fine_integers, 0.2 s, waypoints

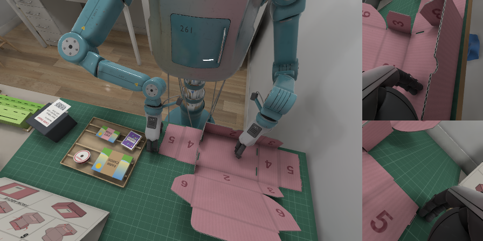R 429 -107 16, -3 0 -100, 100 -5 -3, 67, tips 15 6 125, 21 88 125, 4 88 125. L 393 251 31, -8 29 -95, -74 62 25, 96, tips 16 7 124, 21 -103 125, 4 -106 126. Base. Camera 688 27 630, -51 -7 -86, -16 99 1
42926,-10653,1611,-22625,-21461,361,6739,1523,554,12463,2135,8789,12547,402,8796,12497,39316,25089,3080,-12566,27836,4698,9600,1597,703,12350,2065,-10329,12459,397,-10565,12550,0,0,0

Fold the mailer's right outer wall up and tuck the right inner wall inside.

43107,-10112,1351,-22623,-21453,359,6736,1532,565,12466,2131,8811,12546,406,8818,12499,38845,25191,1893,-12490,28177,5420,9517,1583,710,12309,2069,-9403,12654,733,-11274,12513,-13,0,2
